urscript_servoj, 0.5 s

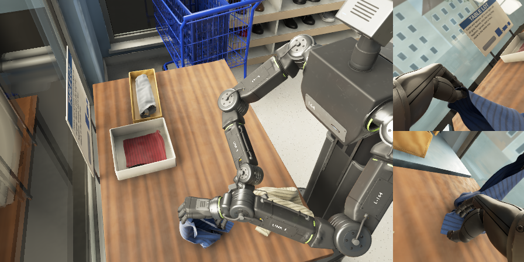R joints 51 16 -89 91 13 -64 72, 494 52 837, 7 2 -100, 95 30 7, 42, tips 12 12 104, 18 67 106, 3 67 105, -11 67 102, -24 69 92. L joints 43 25 -45 90 33 -39 14, 650 44 1011, 42 -27 -87, -73 46 -50, 0, tips 14 -30 105, 19 -40 105, 4 -39 106, -11 -39 102, -23 -40 92. Torso joints 798. Base. Camera 791 508 1906, -26 -62 -74, -91 42 -3
servoj([0.8911, 0.2798, -1.5482, 1.5870, 0.2273, -1.1164, 1.2537]) # right
rq_move(122) # right
set_thumb([0.012, 0.012, 0.104]) # right
set_index([0.018, 0.067, 0.106]) # right
set_middle([0.003, 0.067, 0.105]) # right
set_ring([-0.011, 0.067, 0.102]) # right
set_little([-0.024, 0.069, 0.092]) # right
servoj([0.7442, 0.4312, -0.7824, 1.5668, 0.5712, -0.6801, 0.2409]) # left
rq_move(255) # left
set_thumb([0.014, -0.030, 0.105]) # left
set_index([0.019, -0.040, 0.105]) # left
set_middle([0.004, -0.039, 0.106]) # left
set_ring([-0.011, -0.039, 0.102]) # left
set_little([-0.023, -0.040, 0.092]) # left
set_torso([0.798])
set_base([0.000, 0.000, 0.0000])

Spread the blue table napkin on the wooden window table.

servoj([0.8673, 0.2576, -1.5798, 1.5021, 0.1909, -1.0469, 1.2820]) # right
set_thumb([0.012, 0.013, 0.104]) # right
set_little([-0.023, 0.068, 0.092]) # right
servoj([0.7439, 0.4309, -0.7825, 1.5657, 0.5712, -0.6789, 0.2406]) # left
set_thumb([0.014, -0.053, 0.096]) # left
set_index([0.016, -0.029, 0.100]) # left
set_middle([0.004, -0.032, 0.102]) # left
set_ring([-0.011, -0.038, 0.102]) # left
set_base([0.000, 0.000, 0.0001])
